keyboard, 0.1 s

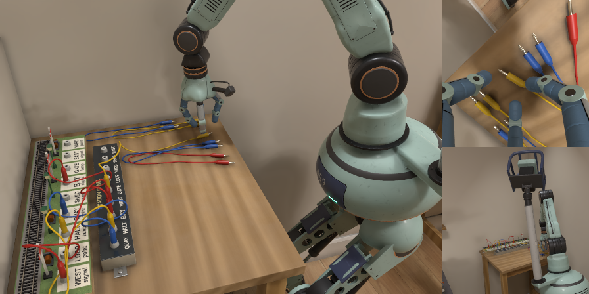R -49 566 970, 7 100 6, -80 9 -59, 42, tips 0 -41 147, 20 12 147, -20 11 147. Base. Camera 612, 0 55 83, 100 0 0

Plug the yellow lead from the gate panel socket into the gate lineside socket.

> a1 r5 s1 k1 j1
